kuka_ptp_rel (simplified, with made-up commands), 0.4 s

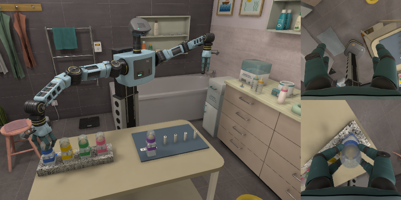R joints 62 101 -88 45 -68 76 -79, 188 -773 141, 1 -1 -100, -93 -36 0, 29, tips 19 -22 130, 19 23 130, -19 21 129, -19 -23 130. L joints 130 70 -106 99 -73 109 -29, 427 369 367, 0 0 -100, 52 -86 0, 112, tips 19 66 131, 19 -66 131, -19 -66 131, -19 66 131. Torso joints 720. Base. Camera 1103 -968 757, -62 66 -42, 73 68 0

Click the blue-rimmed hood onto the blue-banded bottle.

R: PTP_REL {A1 -0.10, A2 3.46, A3 5.76, A4 4.57, A5 -4.60, A6 3.23, A7 2.69}
R: GRIP(13.8)
L: PTP_REL {A1 -0.05, A2 0.70, A3 -0.10, A4 -0.12, A5 -0.30, A6 -0.02, A7 -0.77}
